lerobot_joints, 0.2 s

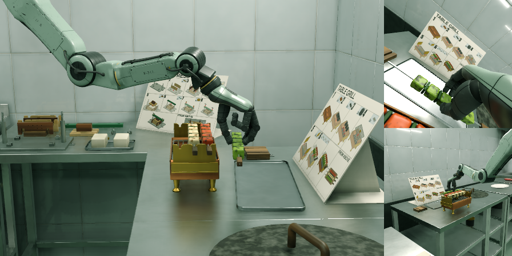R joints 26 38 64 13 -65 -21, 774 -264 146, 4 -1 -100, 99 -11 4, 25, tips 19 33 148, 31 78 150, 8 78 150, -13 52 67. Torso joints 836. Base. Camera 565 -1757 529, 5 97 -23, 100 -5 -1
{"j1.pos": 25.6, "j2.pos": 38.1, "j3.pos": 64.0, "j4.pos": 13.3, "j5.pos": -64.8, "j6.pos": -21.0, "grip.pos": 22, "thumb_x.pos": 19.5, "thumb_y.pos": 33.4, "thumb_z.pos": 148.5, "index_x.pos": 30.6, "index_y.pos": 77.5, "index_z.pos": 150.4, "middle_x.pos": 7.7, "middle_y.pos": 78.0, "middle_z.pos": 149.6, "ring_x.pos": -13.4, "ring_y.pos": 51.9, "ring_z.pos": 67.2, "t1.pos": 836.1, "forward.pos": 0.0, "left.pos": 0.0, "turn_left.pos": 0.0}

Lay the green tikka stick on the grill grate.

{"j1.pos": 25.6, "j2.pos": 38.0, "j3.pos": 64.4, "j4.pos": 13.3, "j5.pos": -65.1, "j6.pos": -20.9, "grip.pos": 9, "thumb_x.pos": 22.4, "thumb_y.pos": 58.7, "thumb_z.pos": 140.6, "index_x.pos": 28.9, "index_y.pos": 64.1, "index_z.pos": 146.6, "middle_x.pos": 7.8, "middle_y.pos": 67.7, "middle_z.pos": 145.2, "ring_x.pos": -13.4, "ring_y.pos": 52.0, "ring_z.pos": 67.2, "t1.pos": 836.1, "forward.pos": 0.1, "left.pos": 0.0, "turn_left.pos": 0.0}
